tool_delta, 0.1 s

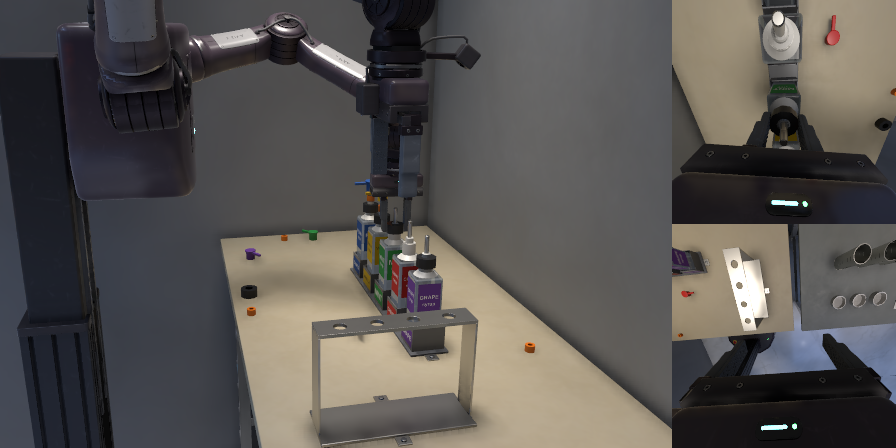R 71 185 807, 0 100 0, 22 0 -98, 110. L 135 440 1417, 0 100 0, -100 0 -9, 37. Base. Camera 634, 0 29 96, 100 -1 0

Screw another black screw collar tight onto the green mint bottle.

R500500500500500500500 L499499501500500550490 B500500500
